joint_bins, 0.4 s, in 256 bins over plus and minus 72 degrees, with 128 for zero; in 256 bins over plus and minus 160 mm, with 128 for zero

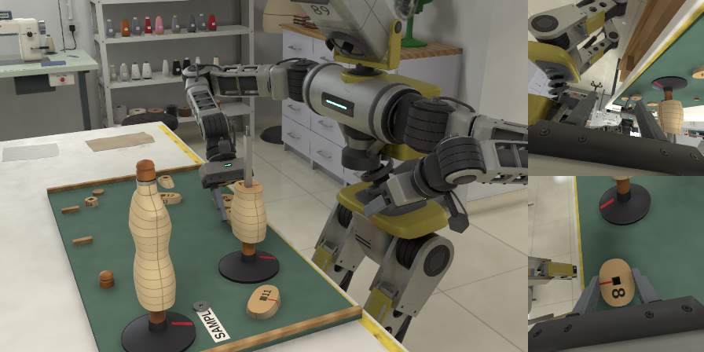R joints 84 52 -98 128 -94 45 -12, 341 -45 40, 5 61 -79, 100 -8 0, 52. L joints 96 120 -87 135 -40 84 -74, 200 282 159, 0 -74 -67, 100 0 0, 65. Torso joints 378. Base. Camera 874 1023 613, -46 -81 -38, -87 49 0

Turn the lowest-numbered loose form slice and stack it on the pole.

142 120 142 124 147 142 133 99 128 128 128 128 128 128 128 150 128 128 128 128
